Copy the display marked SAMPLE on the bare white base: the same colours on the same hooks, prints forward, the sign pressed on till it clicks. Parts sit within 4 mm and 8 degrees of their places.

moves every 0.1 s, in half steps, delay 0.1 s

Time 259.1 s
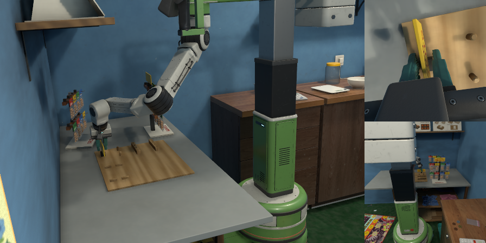C517 R390658658487594532594501533024e469586596

hold
hold
hold
hold
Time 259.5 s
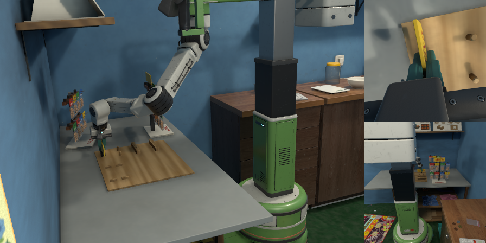C517 R390658659487594532594501533008e469587596

R500488500
R500466500
R498442501
R499424503500502500500
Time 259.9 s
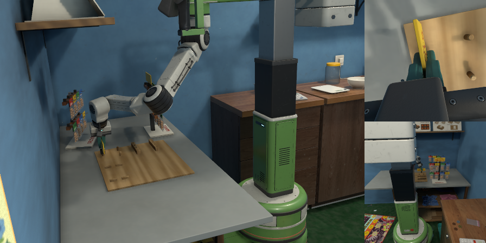C517 R390654659487594532594501533008e469585595

R497408503500504500500
R497396508500506500500e480446476
R496388510501508502500
R492386512501508502500
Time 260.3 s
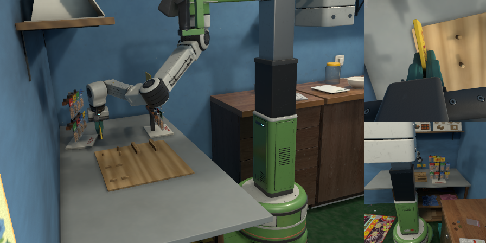C517 R389634660488594532595502530008e467577591

R487388516501508502500
R477392524499508503500
R465398531498506505500
R454404542499506507500
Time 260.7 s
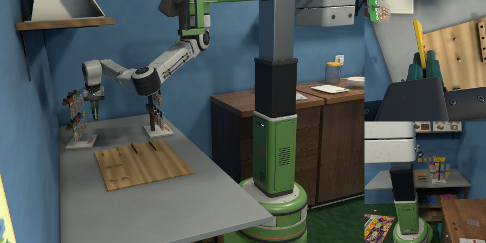C517 R385610664487594532597505525008e459565589

R442416549500506511500
R432426555501504513500
R426438562501504513500
R421448566499504513500
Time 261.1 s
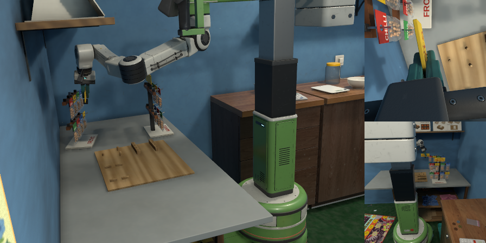C517 R373593675482593532597512522008e447554596

R419458571499504513500
R420464575499504509500
R427474581499506503500
R434484589500510494500
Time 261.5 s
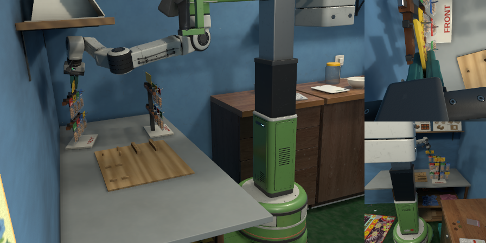C517 R356584690477592532597518518008e433546611

R446492591499512487500
R455500587500512483500
R468508575499512481500
R481514555500510485500
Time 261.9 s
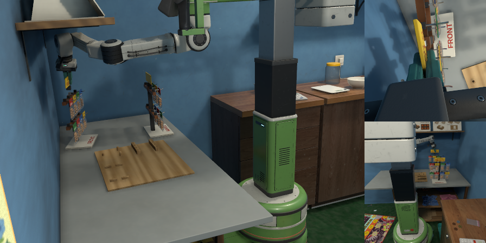C517 R345583709490594534599508509008e421539636

R492514533500506489500
R496508512
hold
R499500498
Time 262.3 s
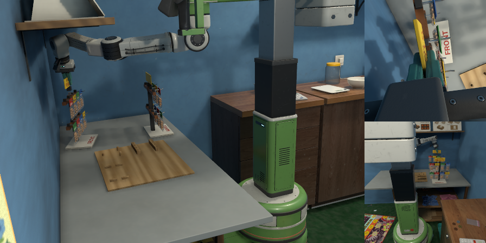C517 R343585716497594534600501505008e419537653

hold
hold
R500504500499500498500
R500512500499502496500
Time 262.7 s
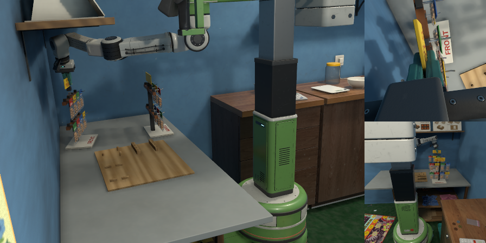C517 R343585715497594534600501505008e419537653

R498516501
R500514500499500498500
R500508500
hold
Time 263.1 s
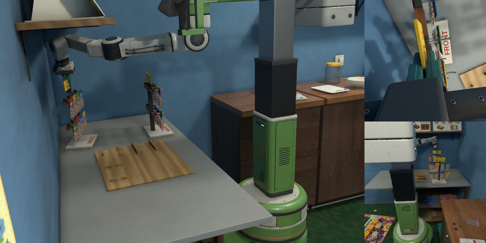C517 R342588716499594534600499504008e419537655

R501500497498500501500
R501500497
hold
hold
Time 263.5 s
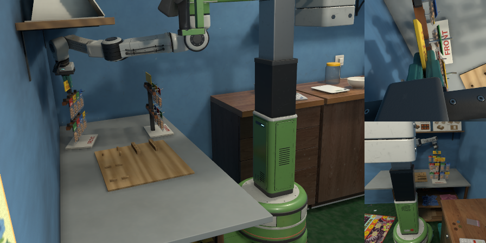C517 R342589716499594534600499504008e419538655

R501508497
R501516497
R499518498
R499514498
R501516497
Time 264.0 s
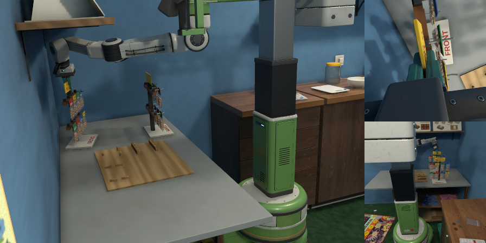C517 R342591716499594534600500504008e419539655

R501522497
R501528497
R501532497
R501532497
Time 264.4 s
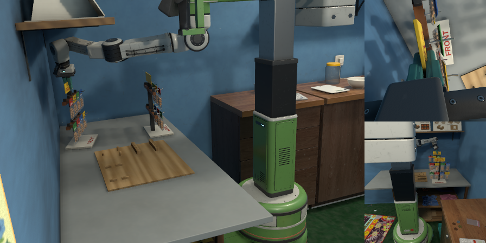C517 R342591716498594534600500504008e419539655

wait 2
R501522497
R501512497
R501502497
R501494497
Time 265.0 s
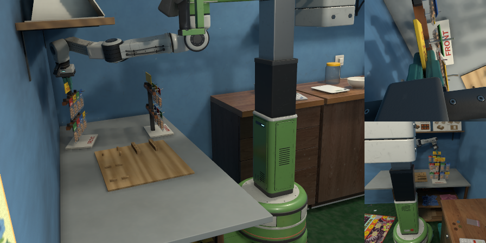C517 R342591716499594534600500504008e419539655

hold
R501492497
hold
hold
R501492497497500499516
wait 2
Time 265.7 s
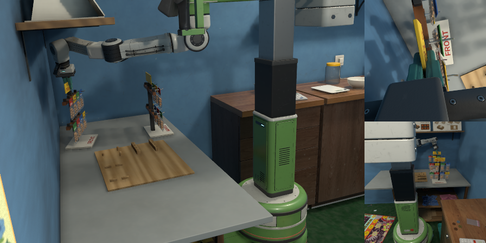C517 R342591716499594534600500504008e419539655

hold
hold
hold
R501496508504500500500
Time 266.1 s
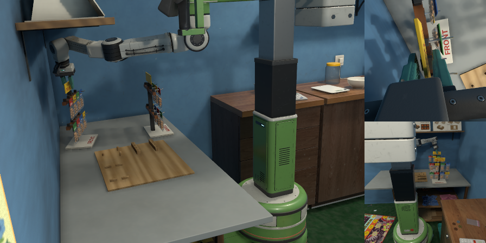C517 R342590715499594533600499504024e419538655

R500486522511500500500
R499474539520500501500
R499464556529500501500
R499458563533500502500
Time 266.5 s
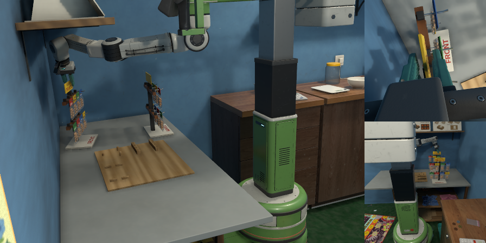C517 R342586722499590543600499504024e419538656

R501454566533500502500
R516462556529500501500
R544478539520500501500
R571494517e512546424
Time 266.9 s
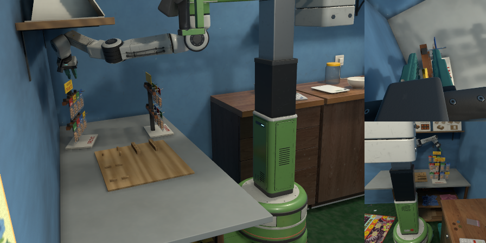C517 R345578734498579561600499504024e419540655

R594506508e519548415
R596528502502500499500
R584552499
R566558497
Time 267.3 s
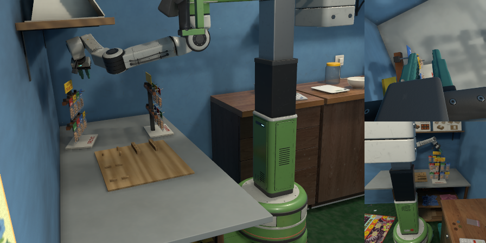C517 R363582736497578563600500504024e422549639

R547546498
R527528498
R511512500
R502502499500500500500
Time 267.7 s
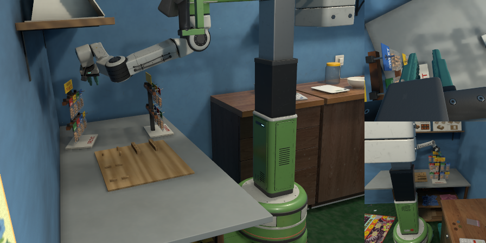C517 R372590736498577563600499504024e426557632

hold
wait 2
R516510496
R535522490
R559536485500502500500
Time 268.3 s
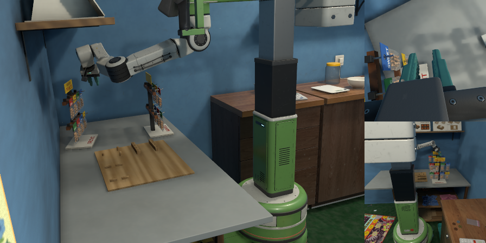C517 R373591735498577563600499504024e427558631

R573544484500504500500
R584552483499508498500
R588554482501510497500
R590554483501514497500
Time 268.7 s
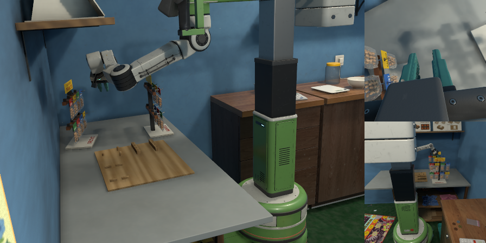C517 R387600732500578563600499501024e433567623

R590556483499516498500
R587556480499514496500
R584556473499508498500
R581554465500500500500
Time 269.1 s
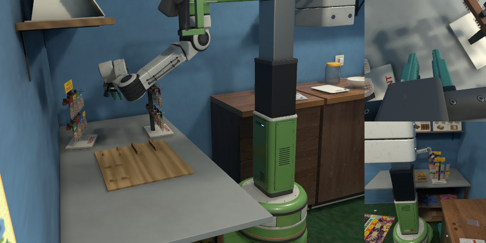C517 R406612728507577563600497492024e442577615

R577554460500492500500
R568550455499486503500e591558459
R559544455499484503500e611576475
R544532465501486502500e606574496
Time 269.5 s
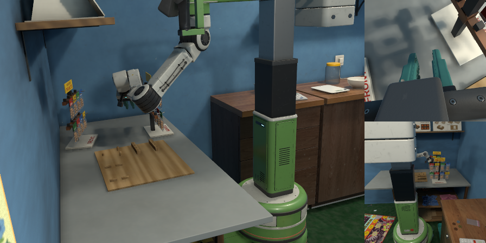C517 R423624719504577563600498496024e459588606

R530520479501490502500e581556508
R515512490498494501500e542530509
hold
hold
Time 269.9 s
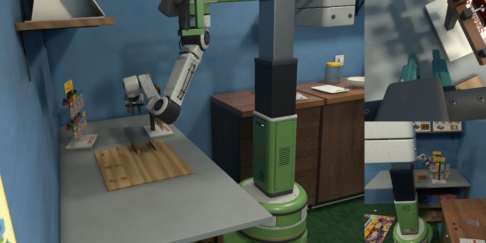C517 R430629714497577564600500504024e477600606

hold
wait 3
R499500498
hold
hold
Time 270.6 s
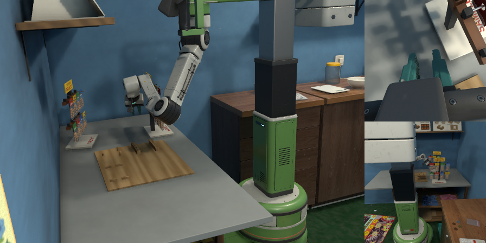C517 R430629714498577563600500504024e477600606

hold
hold
hold
hold
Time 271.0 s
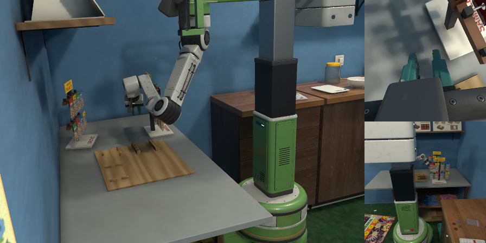C517 R429629714498577563600500504024e477600606

hold
hold
hold
hold
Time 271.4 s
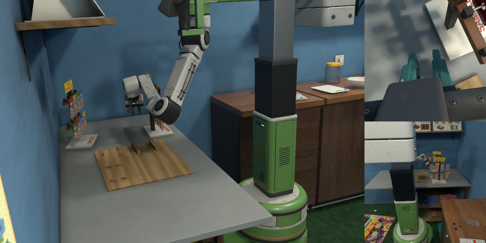C517 R429629714498577563600500504024e477600606

done
